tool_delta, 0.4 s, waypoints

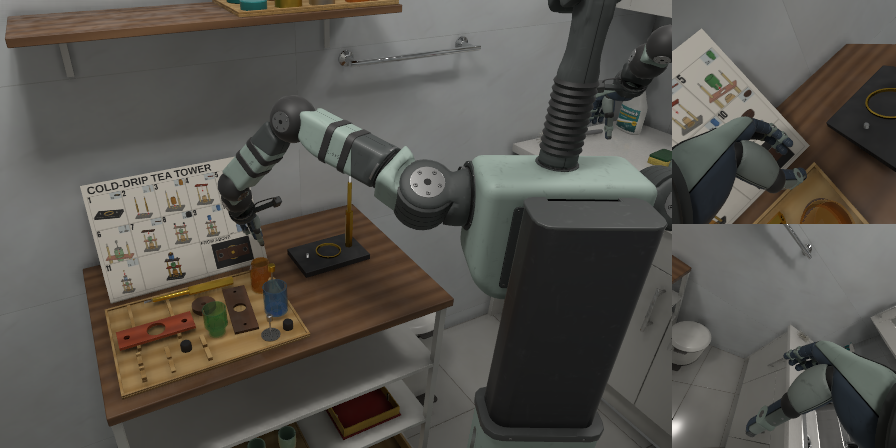R 611 451 1178, 0 100 0, 1 0 100, 81, tips 13 -10 103, 18 89 104, 3 90 105, -11 90 102. L -198 765 1186, 28 96 1, 34 -9 -94, 30, tips 13 -18 104, 20 -61 105, 6 -60 105, -8 -34 55. Base. Camera 879, 0 52 85, 100 0 0

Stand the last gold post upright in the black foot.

R500500500500500500500 L338527489495479486501t500500500i500500500m500500500r500500500 B500500500
